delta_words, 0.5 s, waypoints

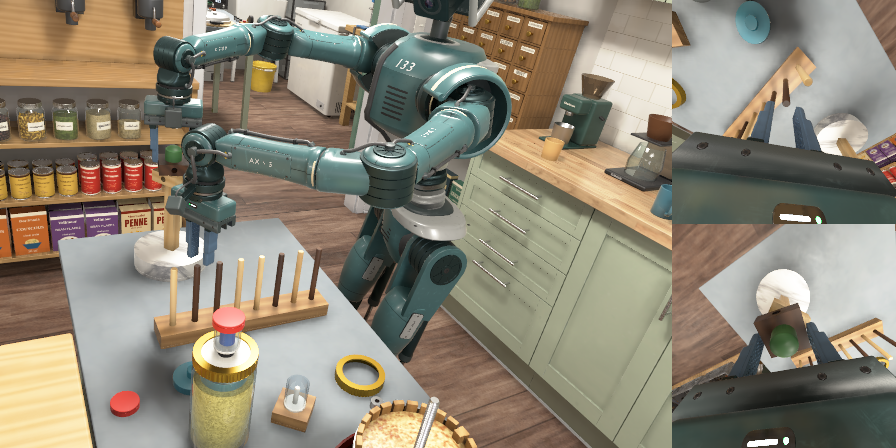R -271 455 1077, 1 100 0, 97 -1 22, 61. L -161 539 848, 1 100 0, -85 1 53, 27. Base. Camera 1518, 7 46 89, 99 -16 0

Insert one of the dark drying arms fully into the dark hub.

R up 3 cw 10 close 12 L right 0 B500500500
